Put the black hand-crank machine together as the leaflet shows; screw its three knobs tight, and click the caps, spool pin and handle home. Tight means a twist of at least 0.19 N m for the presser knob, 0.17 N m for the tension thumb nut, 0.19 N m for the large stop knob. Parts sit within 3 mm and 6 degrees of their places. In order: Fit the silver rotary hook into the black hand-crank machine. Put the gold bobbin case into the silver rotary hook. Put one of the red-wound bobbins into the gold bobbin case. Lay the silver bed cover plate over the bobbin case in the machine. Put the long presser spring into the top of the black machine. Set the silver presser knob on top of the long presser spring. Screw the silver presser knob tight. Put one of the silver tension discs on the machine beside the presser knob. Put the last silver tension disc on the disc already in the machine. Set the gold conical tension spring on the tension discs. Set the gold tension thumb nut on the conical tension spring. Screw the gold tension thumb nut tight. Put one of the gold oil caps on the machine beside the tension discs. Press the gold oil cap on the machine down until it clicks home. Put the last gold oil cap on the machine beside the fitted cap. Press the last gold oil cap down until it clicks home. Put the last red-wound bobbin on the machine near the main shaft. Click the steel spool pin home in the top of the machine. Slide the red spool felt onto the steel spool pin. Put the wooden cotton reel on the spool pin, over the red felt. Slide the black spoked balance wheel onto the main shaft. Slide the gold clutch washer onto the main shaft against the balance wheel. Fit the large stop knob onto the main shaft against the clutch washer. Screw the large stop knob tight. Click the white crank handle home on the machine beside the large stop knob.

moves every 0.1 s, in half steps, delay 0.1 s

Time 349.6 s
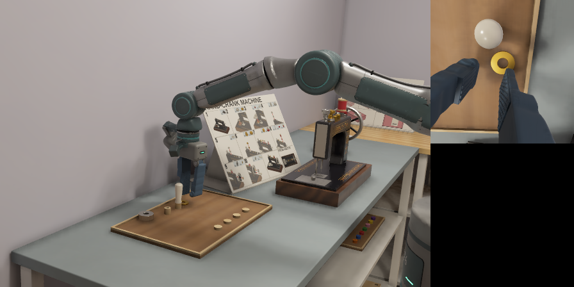C513 R484622608500600500430500571030e565527568

hold
R498502488500500500483
R493508479
R493516481
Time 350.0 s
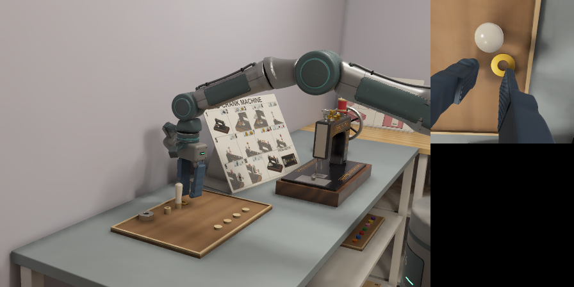C513 R483623606500600500430500571026e565527567

R498518489
R501516494
R501508496
R503502496
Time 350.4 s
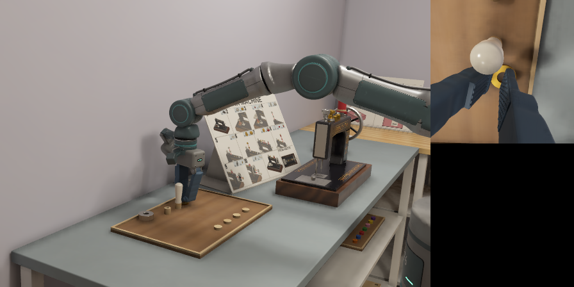C513 R483627605500600500430500571013e564529567

hold
hold
R508502487
R514502478
R516502474
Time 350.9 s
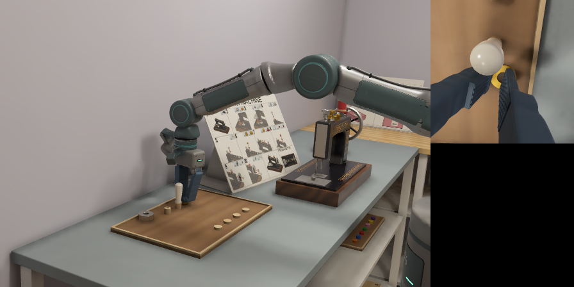C513 R483627604500600500430500571013e564527566

R514502476
R509498485
R505494493
R505480497
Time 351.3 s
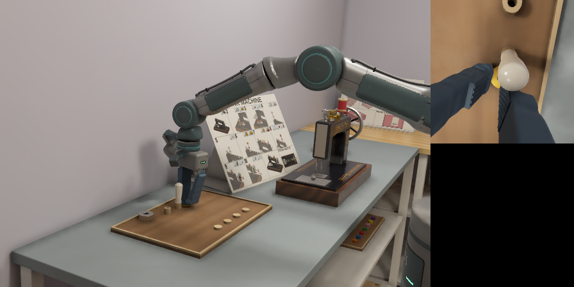C513 R485627600500600500430500571013e565523564

R505464497
R502446498
R502438498
R500440498
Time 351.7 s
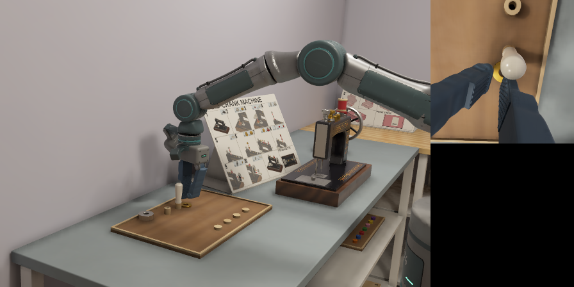C513 R485619600500600500430500571013e567518564

R502452498502500500517
R501478506
R502506514
R503536521
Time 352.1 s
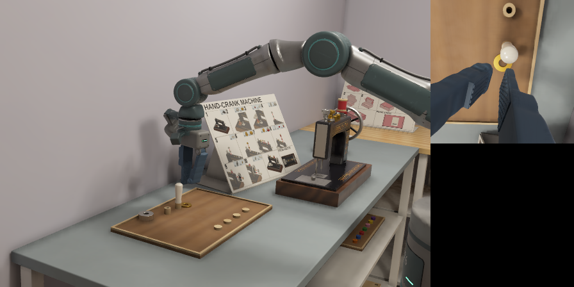C513 R485612601499600501430499571030e567517564

R503550519
R502544511
R502530502500500500500
R502512498
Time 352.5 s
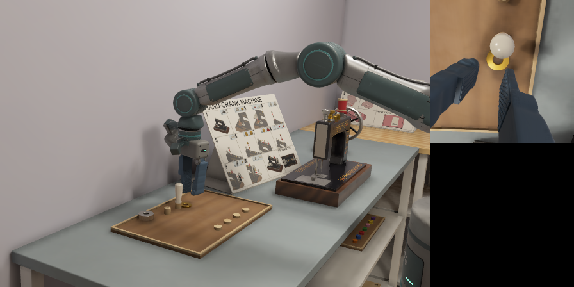C513 R485621605500600500430500571030e566523566

R502502498
hold
hold
R501502482500500500483
R501506470
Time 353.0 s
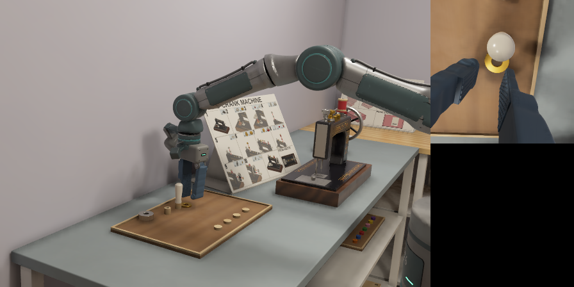C513 R485623605500600500430500571030e566524566

R501512470
R503516482
R503516492
R503510496
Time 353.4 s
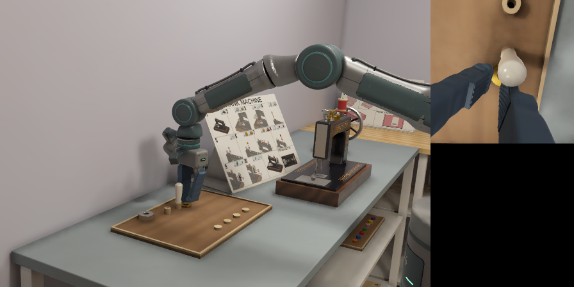C513 R485626600500600500430500571013e565523564

hold
R503502496
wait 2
R507502495
R513502496
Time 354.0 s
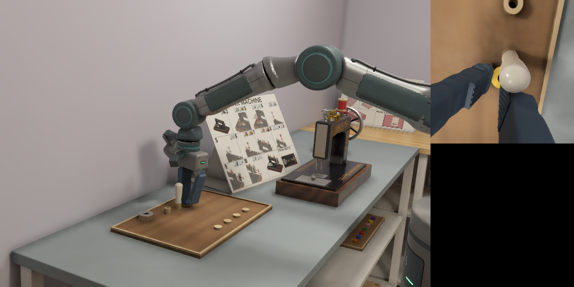C513 R485627600500600500430500571013e565523564

R513500496
R507494497
R503482496
R502464498
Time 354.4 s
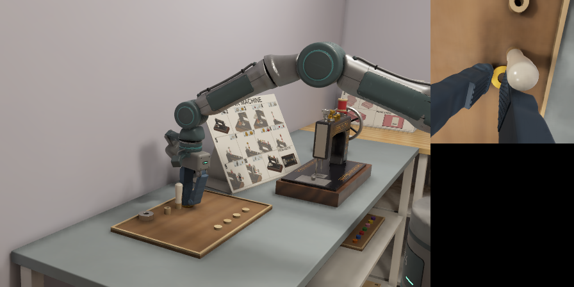C513 R486626599500600500430500571013e566521564

R502446498
R502436498
R500440498500498500500
R498450502498490498521
